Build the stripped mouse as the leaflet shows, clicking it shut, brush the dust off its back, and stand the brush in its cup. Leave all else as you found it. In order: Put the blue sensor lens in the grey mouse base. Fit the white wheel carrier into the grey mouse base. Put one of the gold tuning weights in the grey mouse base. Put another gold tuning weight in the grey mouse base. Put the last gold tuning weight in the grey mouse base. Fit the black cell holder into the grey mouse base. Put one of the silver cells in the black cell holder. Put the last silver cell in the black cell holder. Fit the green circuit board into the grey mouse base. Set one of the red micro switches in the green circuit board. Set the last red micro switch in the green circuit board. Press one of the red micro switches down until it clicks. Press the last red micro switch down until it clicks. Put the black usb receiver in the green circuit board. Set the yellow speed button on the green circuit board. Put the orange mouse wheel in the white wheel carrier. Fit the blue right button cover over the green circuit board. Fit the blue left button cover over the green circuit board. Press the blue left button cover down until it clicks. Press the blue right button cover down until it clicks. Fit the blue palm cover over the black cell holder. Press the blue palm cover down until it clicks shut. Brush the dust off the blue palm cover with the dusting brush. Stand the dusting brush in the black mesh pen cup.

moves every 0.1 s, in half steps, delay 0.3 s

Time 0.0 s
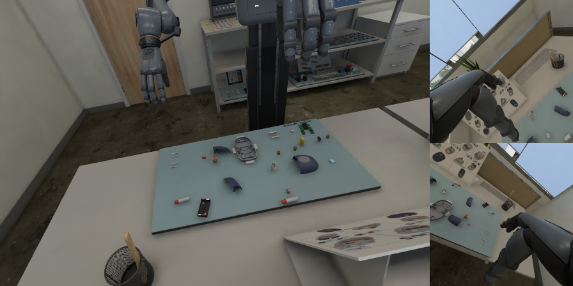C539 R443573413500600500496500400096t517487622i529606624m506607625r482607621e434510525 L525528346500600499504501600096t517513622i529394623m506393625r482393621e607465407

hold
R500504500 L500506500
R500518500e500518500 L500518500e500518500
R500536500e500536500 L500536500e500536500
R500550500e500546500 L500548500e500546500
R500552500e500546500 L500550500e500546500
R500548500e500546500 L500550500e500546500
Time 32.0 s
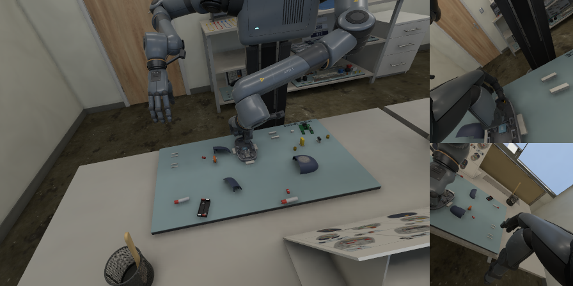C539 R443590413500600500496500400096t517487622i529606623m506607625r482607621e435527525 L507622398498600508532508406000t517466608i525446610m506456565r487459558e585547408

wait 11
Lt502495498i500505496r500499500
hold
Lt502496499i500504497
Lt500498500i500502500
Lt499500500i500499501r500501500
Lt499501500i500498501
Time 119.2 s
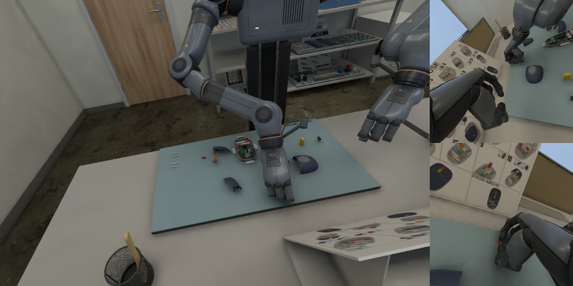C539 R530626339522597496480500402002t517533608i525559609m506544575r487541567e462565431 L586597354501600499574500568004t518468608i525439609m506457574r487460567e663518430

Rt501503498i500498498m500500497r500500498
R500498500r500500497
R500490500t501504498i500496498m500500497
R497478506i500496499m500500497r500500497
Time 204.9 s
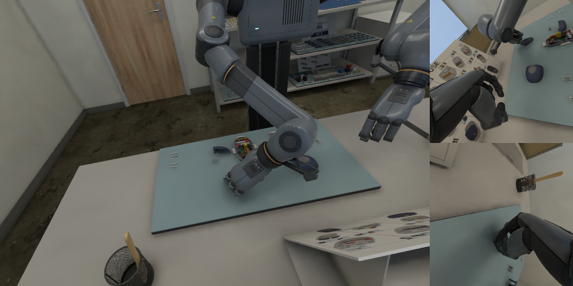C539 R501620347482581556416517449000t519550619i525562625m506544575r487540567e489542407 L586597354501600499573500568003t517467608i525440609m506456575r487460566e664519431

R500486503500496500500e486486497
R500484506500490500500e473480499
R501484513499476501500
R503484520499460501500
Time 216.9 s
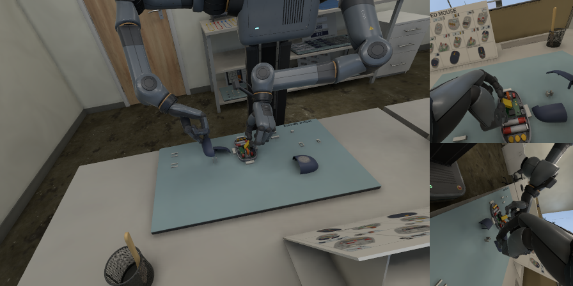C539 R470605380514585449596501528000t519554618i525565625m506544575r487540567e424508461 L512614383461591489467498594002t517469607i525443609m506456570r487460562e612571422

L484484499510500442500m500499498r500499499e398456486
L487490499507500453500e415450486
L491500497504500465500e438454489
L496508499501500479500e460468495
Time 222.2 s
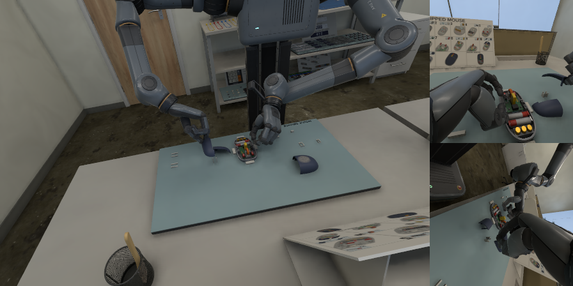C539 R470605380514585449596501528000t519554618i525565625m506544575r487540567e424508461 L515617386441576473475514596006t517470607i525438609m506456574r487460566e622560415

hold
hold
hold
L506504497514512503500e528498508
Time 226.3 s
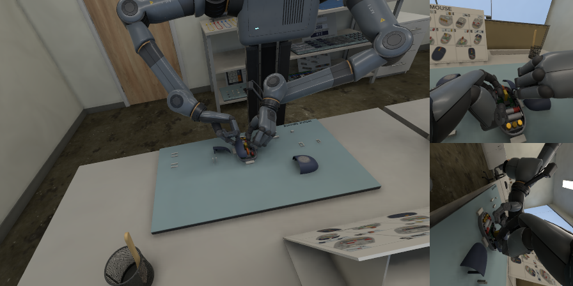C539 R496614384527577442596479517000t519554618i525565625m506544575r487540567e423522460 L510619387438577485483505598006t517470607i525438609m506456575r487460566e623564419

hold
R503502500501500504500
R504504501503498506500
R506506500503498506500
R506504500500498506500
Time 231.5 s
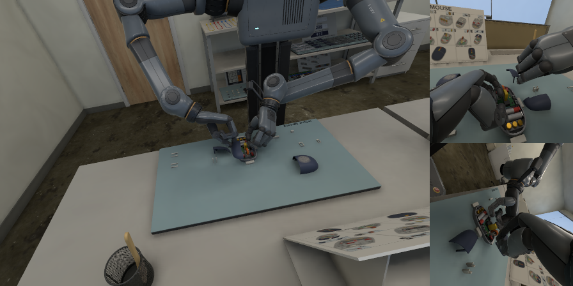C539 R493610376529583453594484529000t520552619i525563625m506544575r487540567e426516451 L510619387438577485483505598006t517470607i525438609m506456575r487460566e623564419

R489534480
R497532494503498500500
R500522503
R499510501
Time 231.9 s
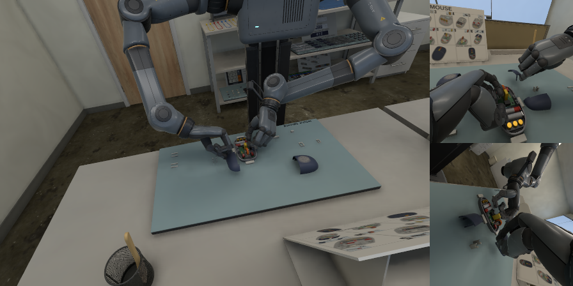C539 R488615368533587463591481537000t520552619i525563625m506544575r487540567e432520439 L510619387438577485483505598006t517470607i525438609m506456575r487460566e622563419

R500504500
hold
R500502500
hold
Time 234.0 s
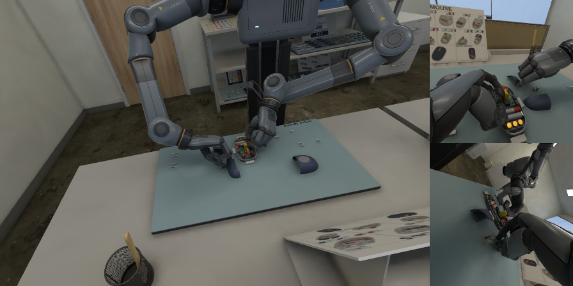C539 R488621368539585466589474537000t517540622i525567625m506544575r487540567e434527436 L510619387438577485483505598006t517470607i525438609m506456575r487460566e622563419

Rt506495501i500497500
Rt510511501
Rt511513500
Rt511511500
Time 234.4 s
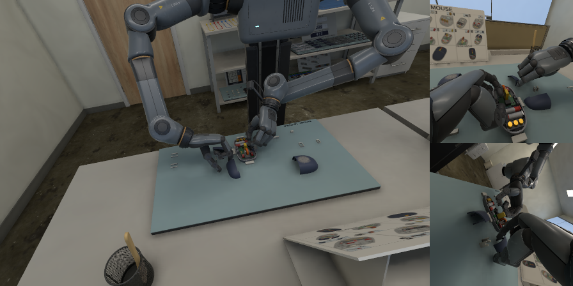C539 R489620368539585465589474537017t512522625i525567625m506544575r487540567e434526436 L511618387438577485483506598006t517470607i525438609m506456575r487460566e622563419

Rt511508499
hold
hold
Rt508504499
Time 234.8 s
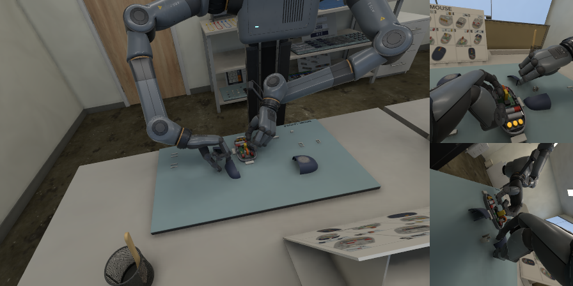C539 R487620367538585464590475537008t516530626i525566625m506544575r487540567e434526436 L510619387438577485483505598006t517470607i525438609m506456575r487460566e622563419

Rt506504499
Rt504504500
Rt502504500
Rt501504499
Rt501504499
Rt501504499
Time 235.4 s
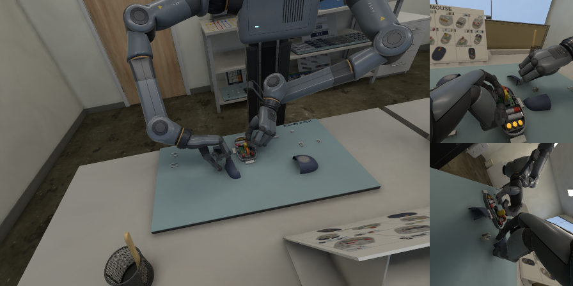C539 R487620367538585464590475537006t518532625i525566625m506544575r487540567e434526436 L510619387438577485483505598006t517470607i525438609m506456575r487460566e622563419

R506508503497498503500t502504500
R507504504489494511500t504503500
R510502504483492520500t505503500
R509500506476490527500t506502500
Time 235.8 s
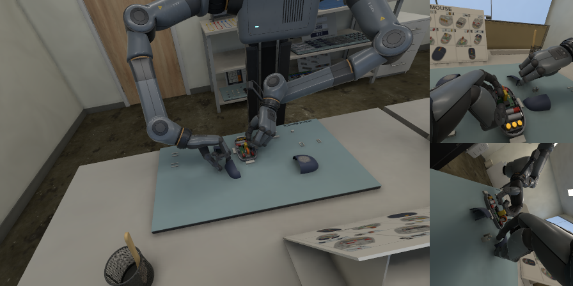C539 R487620368538585465590475536005t515533625i525566625m506544575r487540567e434526436 L510619387438577485483505598006t517470607i525438609m506456575r487460566e622563419

R506498506475488528500
R503496506476488524500t501501499
R501498504482492518500t498501499
R501500501489496511500t497501500
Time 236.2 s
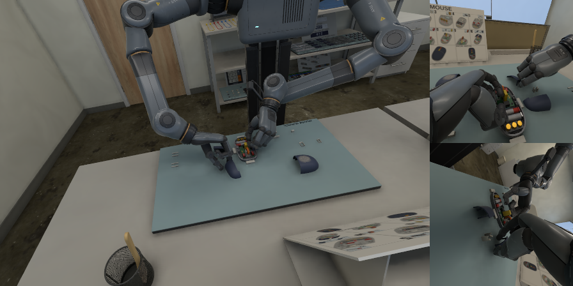C539 R488621368529585456590492543003t518535625i525565625m506544575r487540567e432522438 L510619387438577485483505598006t517470607i525438609m506456575r487460566e622563419

R500500500494498506500t497500500
Rt498500500i500500501
Ri500499501
hold
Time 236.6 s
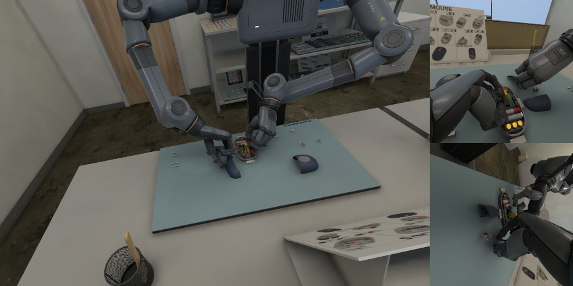C539 R489620369520582446587511549002t519536624i525566625m506544575r487540567e431519440 L510619387438577485483505598006t517470607i525438609m506456575r487460566e623563419

Ri500499499
hold
Ri500500498
Ri500500498
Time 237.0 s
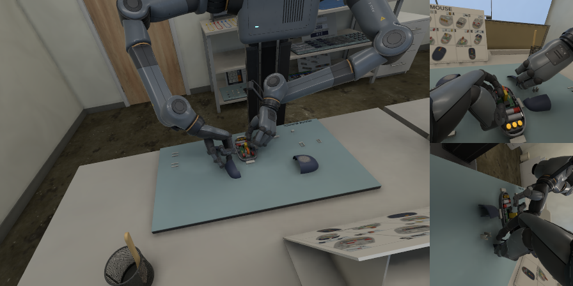C539 R488620369519581445586512549002t517536624i525566626m506544575r487540567e431518440 L510619387438577485483505598006t517470607i525438609m506456575r487460566e622563419

R500500500500500503500i500501499
R500500494i500501500
R501498490497504503500i500501501
R501498487
R501500490i500501501
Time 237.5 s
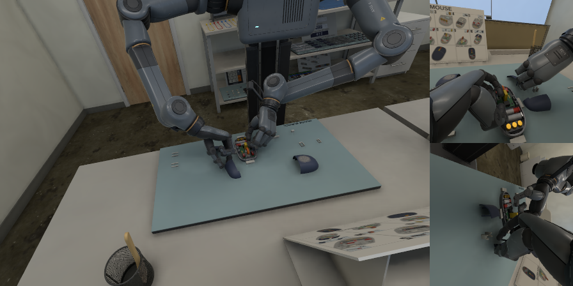C539 R488620369519581445586513549001t517536624i525565623m506544575r487540567e431518440 L510619387438577485483505598006t517470607i525438609m506456575r487460566e622563419

Ri500501501
R500502497
Ri500502501
Ri500502501
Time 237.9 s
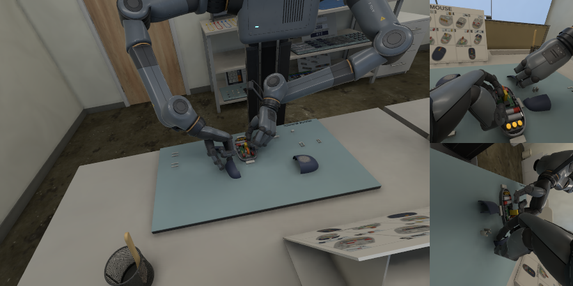C539 R488620367517581444587515547002t517536624i525566624m506544575r487540567e432519439 L510619387438577485483505598006t517470607i525438609m506456575r487460566e622563419

hold
Ri500503501
hold
Ri500504500
R500502497501500501500
Ri500504499
hold
Ri500502499
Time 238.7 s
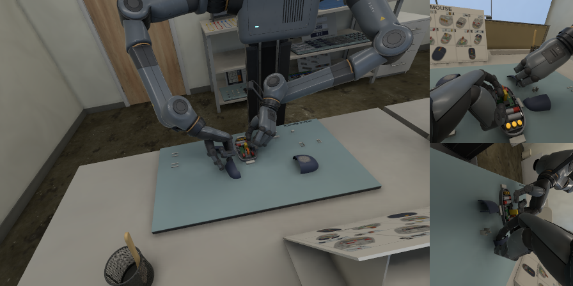C539 R488620366517581444587514547002t517536624i525567625m506544575r487540567e432519439 L510619387438577485483505598006t517470607i525438609m506456575r487460566e622563419

Ri500501500
Ri500499501
Ri500495501
Ri499492500
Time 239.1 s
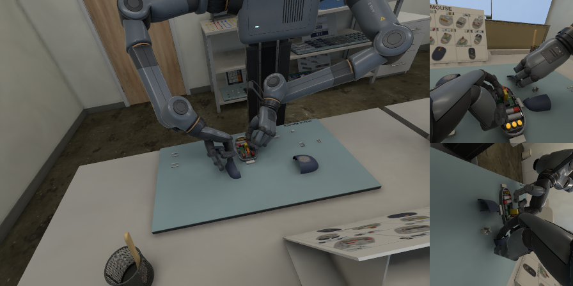C539 R488620366516581444587515547003t517537624i525568624m506544575r487540567e432518439 L510619387438577485483505598006t517470607i525438609m506456575r487460566e622563419

Rt502511497i500496501
Rt502513495i499496500
Ri500499500
Rt501507497
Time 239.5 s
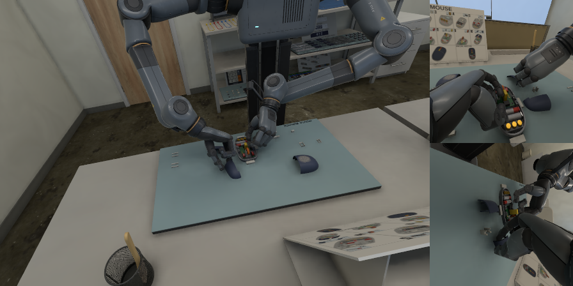C539 R488620366516581444587515547000t517537624i525562624m506544575r487540567e432518439 L510619387438577485483505598006t517470607i525438609m506456575r487460566e622563419

Rt502509495
Rt503511494
Rt504513493i500498499
Rt504513493i500497499
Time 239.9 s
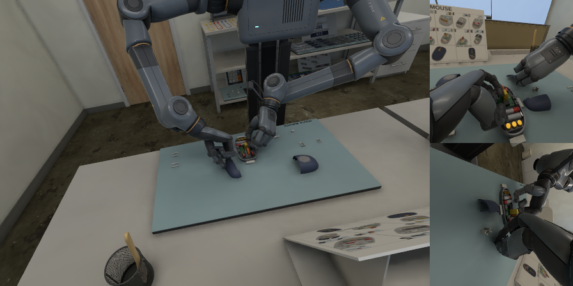C539 R488620366516581444587515547000t518547621i525562625m506544575r487540567e432518439 L510619387438577485483505598006t517470607i525438609m506456575r487460566e622563419

Ri500494498
R501502499t503510495i499492498
hold
hold
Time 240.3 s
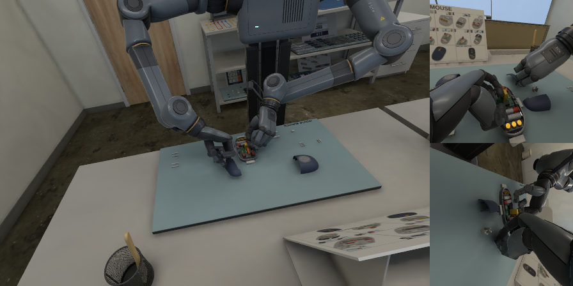C539 R488620366516581444587515547000t520551618i525564625m506544575r487540567e432518439 L510619387438577485483505598006t517470607i525438609m506456575r487460566e622563419

hold
hold
hold
hold
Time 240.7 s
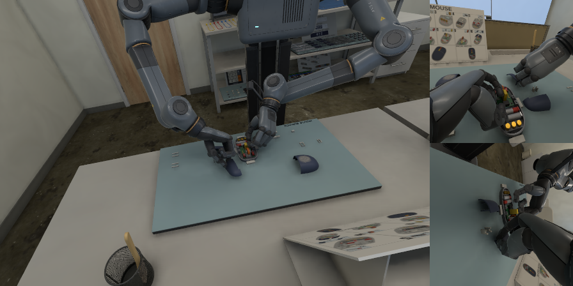C539 R488620366517581444587514547000t520552618i525564625m506544575r487540567e432518439 L510619387438577485483505598006t517470607i525438609m506456575r487460566e622563419

hold
hold
hold
hold
hold
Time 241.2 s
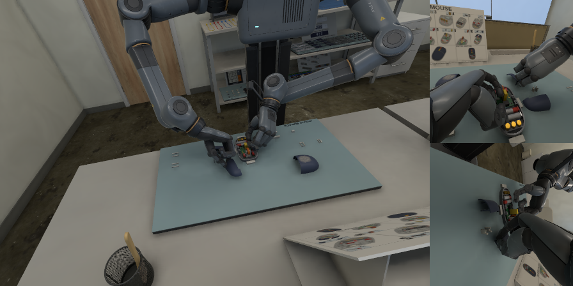C539 R488620366517581444587514547000t520552618i525564625m506544575r487540567e432518439 L510619387438577485483505598006t517470607i525438609m506456575r487460566e622563419

hold
hold
hold
hold
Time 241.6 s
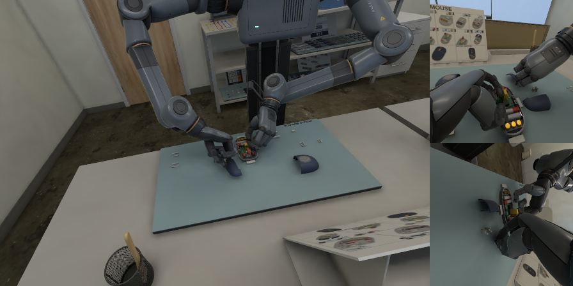C539 R488620366517581444587514547000t520552618i525564625m506544575r487540567e432518439 L510619387438577485483505598006t517470607i525438609m506456575r487460566e622563419

hold
hold
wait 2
Rt499498501i500497499
Rt499496502i500494499
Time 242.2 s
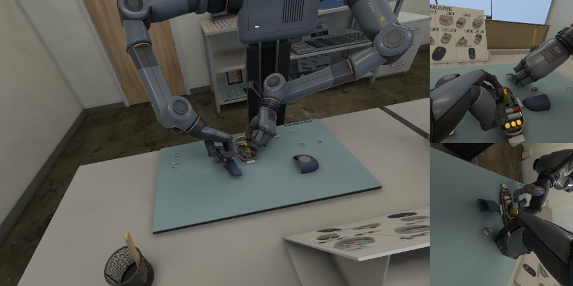C539 R488620366517581444587514547000t520552618i525564625m506544575r487540567e432518439 L510619387438577485483505598006t517470607i525438609m506456575r487460566e622563419

Rt498495503i499492499
Rt499497502i499490498
Rt500500501i499491498
Rt501504499
Rt503508497i500497498
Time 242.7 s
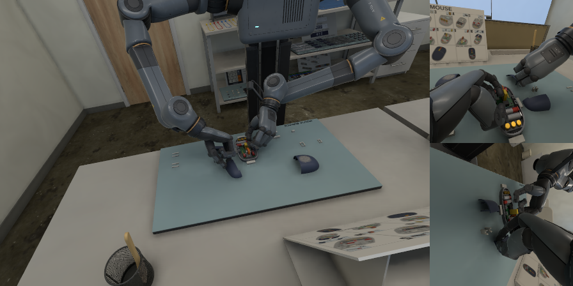C539 R489620366517581444587514547000t519547620i525562625m506544575r487540567e432519438 L510619387438577485483505598006t517470607i525438609m506456575r487460566e622563419

Ri500502499
R500500500t504508497i501506499
hold
hold
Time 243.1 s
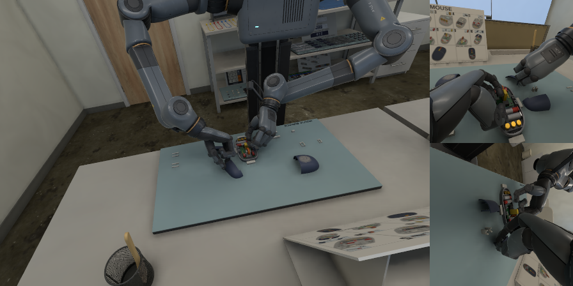C539 R488620366516581444587515547000t518545622i525559625m506544575r487540567e432519439 L510619387438577485483505598006t517470607i525438609m506456575r487460566e622563419

hold
hold
hold
hold
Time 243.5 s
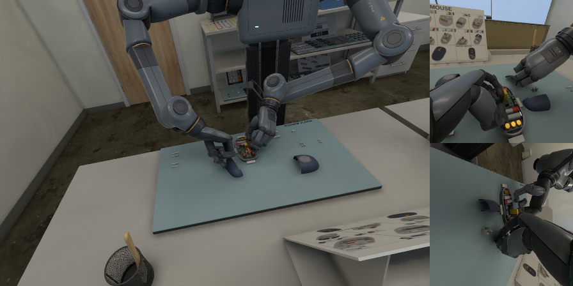C539 R488620366516581444587515547000t520550620i525565624m506544575r487540567e432518439 L510619387438577485483505598006t517470607i525438609m506456575r487460566e622563419

hold
hold
hold
hold
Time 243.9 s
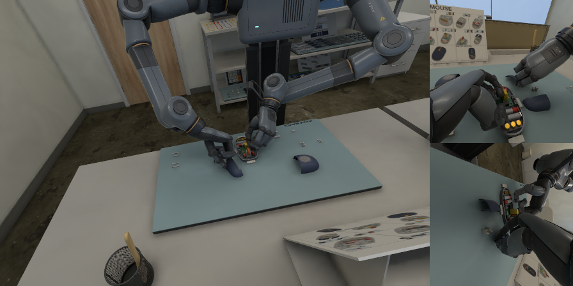C539 R488620366516581444587515547000t520551620i525566624m506544575r487540567e432518439 L510619387438577485483505598006t517470607i525438609m506456575r487460566e622563419

hold
hold
hold
hold
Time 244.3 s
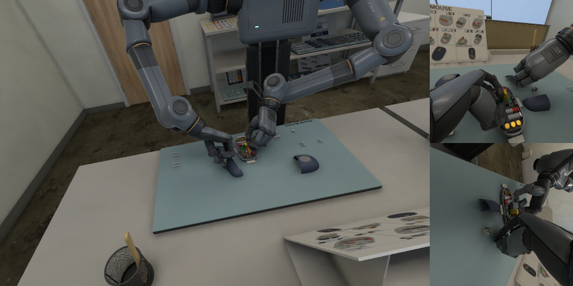C539 R488620366516581444587515547000t520551620i525566624m506544575r487540567e432518439 L510619387438577485483505598006t517470607i525438609m506456575r487460566e622563419

hold
hold
hold
hold
hold
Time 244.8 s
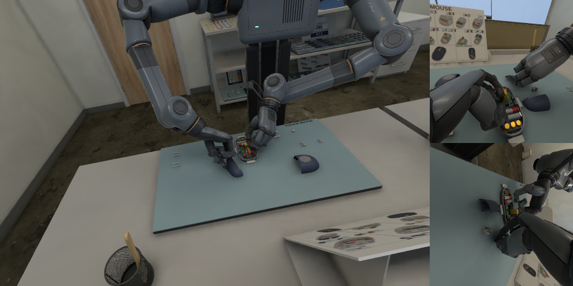C539 R488620366516581444587515547000t520551620i525566624m506544575r487540567e432518439 L510619387438577485483505598006t517470607i525438609m506456575r487460566e622563419

hold
hold
hold
hold
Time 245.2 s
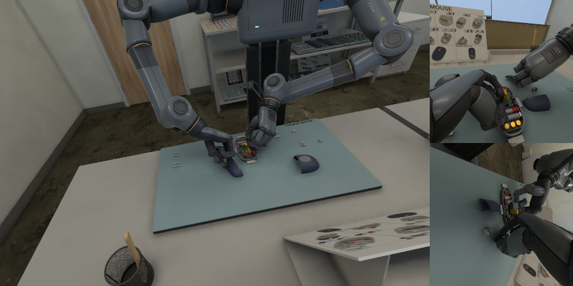C539 R488620366516581444587515547000t520551620i525566624m506544575r487540567e432518439 L510619387438577485483505598006t517470607i525438609m506456575r487460566e622563419

hold
hold
hold
hold
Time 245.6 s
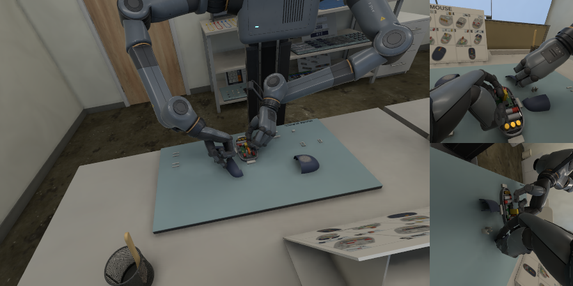C539 R488620366516581444587515547000t520551620i525566624m506544575r487540567e432518439 L510619387438577485483505598006t517470607i525438609m506456575r487460566e622563419

hold
hold
hold
hold
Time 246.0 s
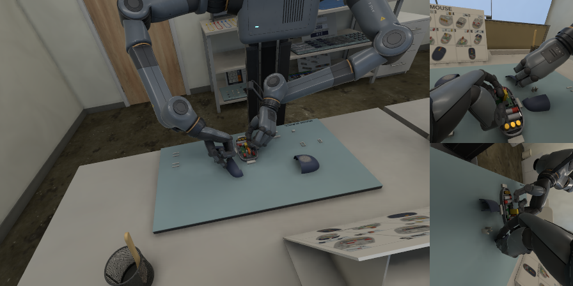C539 R488620366516581444587515547000t520551620i525566624m506544575r487540567e432518439 L510619387438577485483505598006t517470607i525438609m506456575r487460566e622563419

hold
hold
hold
hold
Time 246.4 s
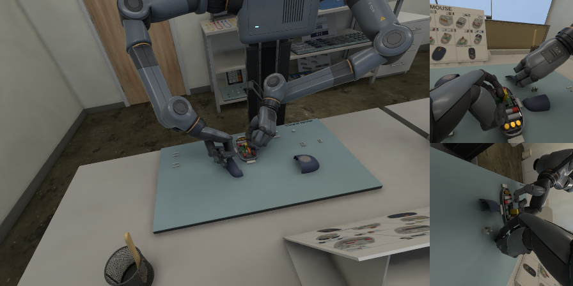C539 R488620366516581444587515547000t520551620i525566624m506544575r487540567e432518439 L510619387438577485483505598006t517470607i525438609m506456575r487460566e622563419

hold
hold
hold
hold
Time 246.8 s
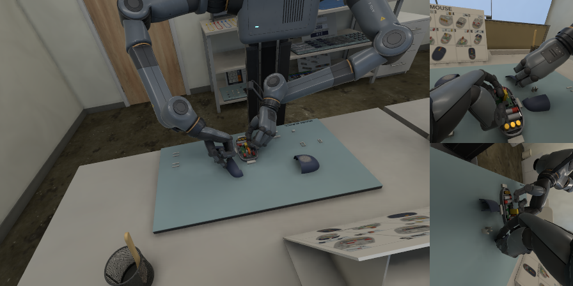C539 R488620366516581444587515547000t520551620i525566624m506544575r487540567e432518439 L510619387438577485483505598006t517470607i525438609m506456575r487460566e622563419

hold
hold
hold
hold
hold
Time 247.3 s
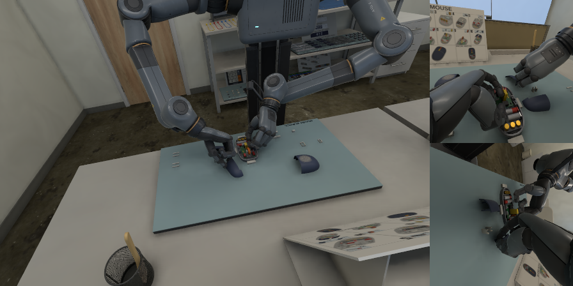C539 R488620366516581444587515547000t520551620i525566624m506544575r487540567e432518439 L510619387438577485483505598006t517470607i525438609m506456575r487460566e622563419

hold
hold
hold
hold
hold
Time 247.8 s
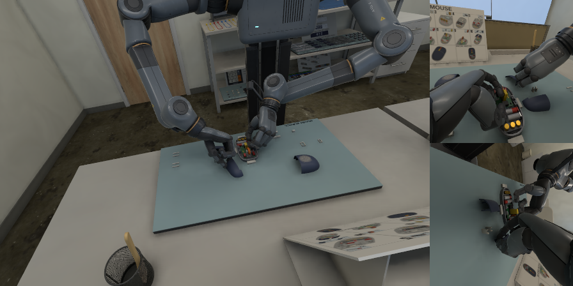C539 R488620366516581444587515547000t520551620i525566624m506544575r487540567e432518439 L510619387438577485483505598006t517470607i525438609m506456575r487460566e622563419

hold
hold
hold
hold
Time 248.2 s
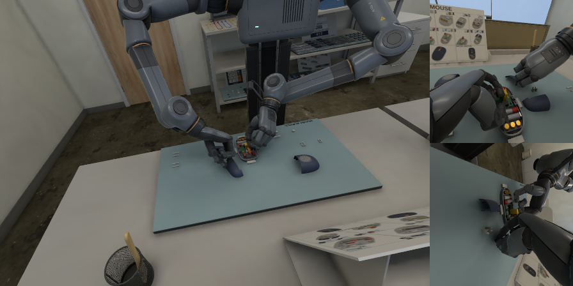C539 R488620366516581444587515547000t520551620i525566624m506544575r487540567e432518439 L510619387438577485483505598006t517470607i525438609m506456575r487460566e622563419

hold
hold
hold
hold
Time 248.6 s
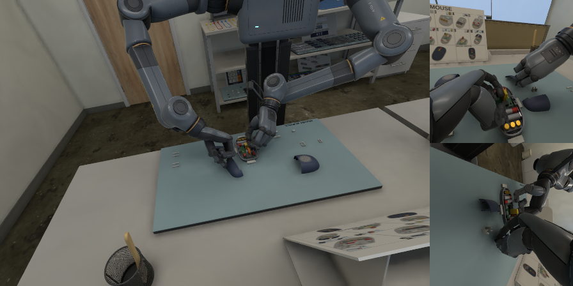C539 R488620366516581444587515547000t520551620i525566624m506544575r487540567e432518439 L510619387438577485483505598006t517470607i525438609m506456575r487460566e622563419

hold
hold
hold
hold
hold
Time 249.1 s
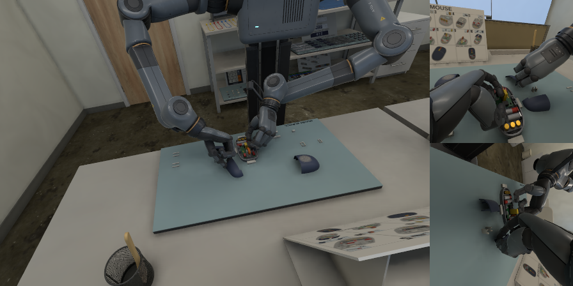C539 R488620366516581444587515547000t520551620i525566624m506544575r487540567e432518439 L510619387438577485483505598006t517470607i525438609m506456575r487460566e622563419

hold
hold
hold
hold
hold
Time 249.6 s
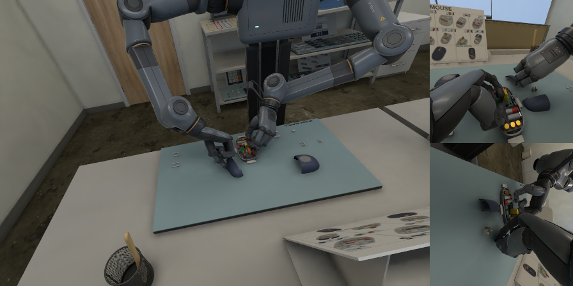C539 R488620366516581444587515547000t520551620i525566624m506544575r487540567e432518439 L510619387438577485483505598006t517470607i525438609m506456575r487460566e622563419

hold
hold
hold
hold
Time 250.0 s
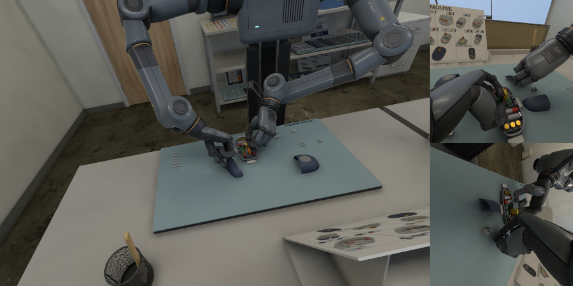C539 R488620366516581444587515547000t520551620i525566624m506544575r487540567e432518439 L510619387438577485483505598006t517470607i525438609m506456575r487460566e622563419

hold
hold
hold
hold
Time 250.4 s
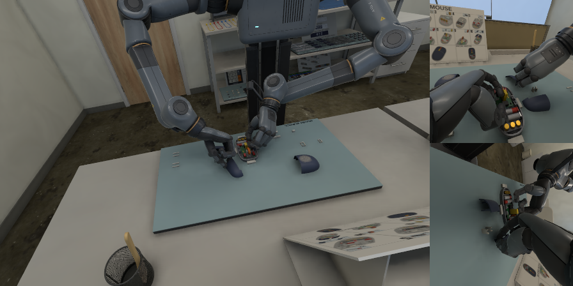C539 R488620366516581444587515547000t520551620i525566624m506544575r487540567e432518439 L510619387438577485483505598006t517470607i525438609m506456575r487460566e622563419

hold
hold
hold
hold
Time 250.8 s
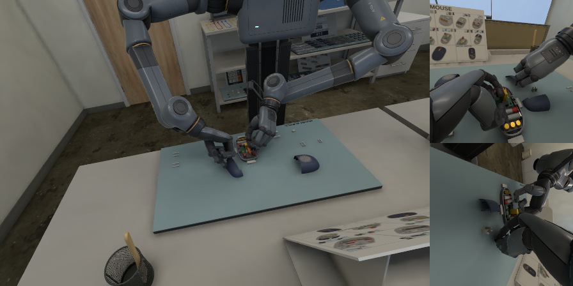C539 R488620366516581444587515547000t520551620i525566624m506544575r487540567e432518439 L510619387438577485483505598006t517470607i525438609m506456575r487460566e622563419

hold
hold
hold
hold
hold
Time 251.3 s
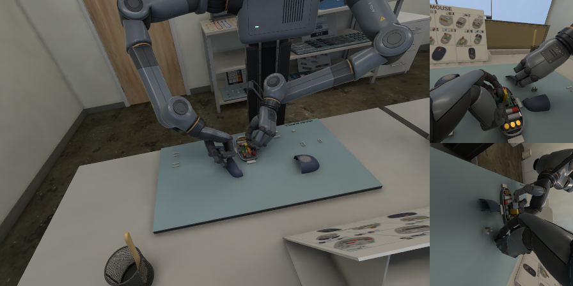C539 R488620366516581444587515547000t520551620i525566624m506544575r487540567e432518439 L510619387438577485483505598006t517470607i525438609m506456575r487460566e622563419

hold
hold
hold
hold
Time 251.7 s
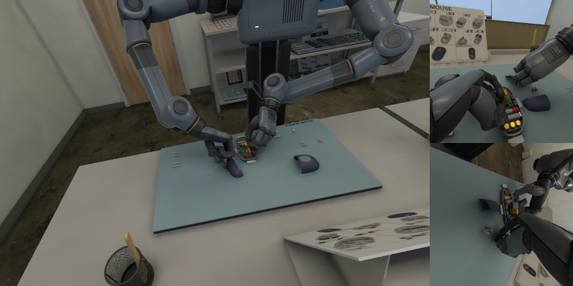C539 R488620366516581444587515547000t520551620i525566624m506544575r487540567e432518439 L510619387438577485483505598006t517470607i525438609m506456575r487460566e622563419

hold
hold
hold
hold
